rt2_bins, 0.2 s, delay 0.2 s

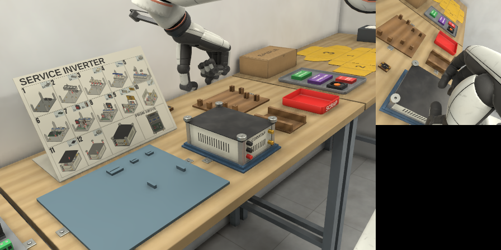R 633 35 193, 1 -3 -100, -16 -99 3, 17, tips 24 39 155, 24 94 157, 9 61 105, -14 57 93, -30 55 85. Base. Camera 59 753 512, 60 -68 -42, -77 -64 -7

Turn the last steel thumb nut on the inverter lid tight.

0 126 128 130 128 128 128 223 128 128 128 128 128 128 128 128 128 128 128 128 128 128 128 128 128 128
